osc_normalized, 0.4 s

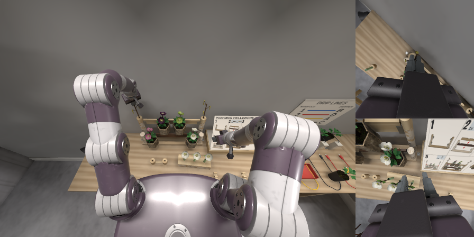R 378 -247 1152, 48 11 -87, 23 -97 0, 40. L 586 296 1252, 36 24 -90, 56 -83 0, 5. Base. Head 0 52. Camera 18 0 1809, 62 0 -79, 0 -100 0

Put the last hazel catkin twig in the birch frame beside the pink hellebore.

[0.000, 0.000, 0.000, 0.000, 0.000, 0.000, 0.15, -0.001, 0.000, -0.041, 0.000, 0.000, 0.000, 1.00, 0.000, 0.000, 0.000, 0.000, 0.000]
